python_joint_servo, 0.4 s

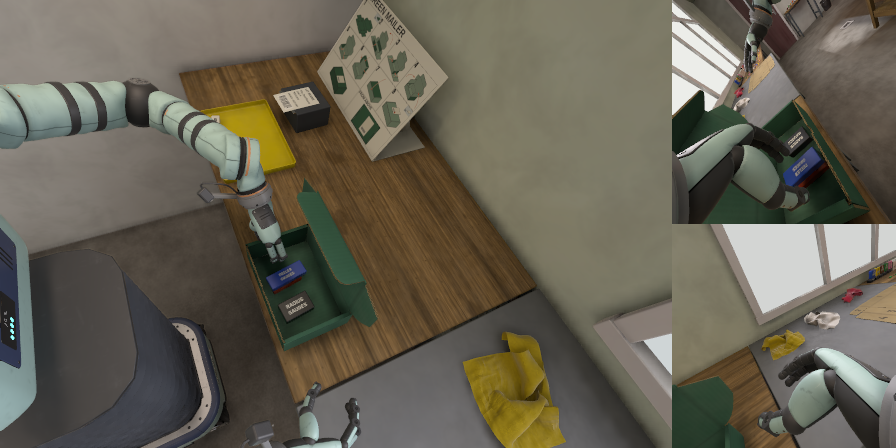R joints -1 59 1 139 43 -67 141, 456 -287 969, 59 66 -47, 67 -72 -16, 47, tips 13 10 104, 18 69 106, 3 69 105. L joints 59 41 -48 107 94 -79 11, 458 27 895, 2 1 -100, -23 97 0, 44, tips 12 -11 105, 17 -67 105, 4 -68 106. Torso joints 229. Base. Camera 365 -293 1557, 32 41 -85, 90 -42 14
right.servo_j([-0.018, 1.032, 0.023, 2.431, 0.744, -1.166, 2.453])
right.gripper.move(0.047)
right.move_thumb(0.013, 0.010, 0.104)
right.move_index(0.018, 0.069, 0.106)
right.move_middle(0.003, 0.069, 0.105)
left.servo_j([1.023, 0.711, -0.842, 1.868, 1.639, -1.379, 0.198])
left.gripper.move(0.044)
left.move_thumb(0.012, -0.011, 0.105)
left.move_index(0.017, -0.067, 0.105)
left.move_middle(0.004, -0.068, 0.106)
torso.move(0.229)
base.move(0.000, 0.000, 0.000)

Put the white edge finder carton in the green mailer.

right.servo_j([-0.017, 1.033, 0.024, 2.431, 0.746, -1.167, 2.454])
right.move_thumb(0.013, 0.009, 0.104)
right.move_index(0.018, 0.068, 0.106)
left.servo_j([0.823, 1.053, -0.690, 2.067, 1.625, -1.304, 0.280])
left.gripper.move(0.045)
left.move_thumb(0.013, -0.010, 0.105)
left.move_index(0.017, -0.068, 0.105)
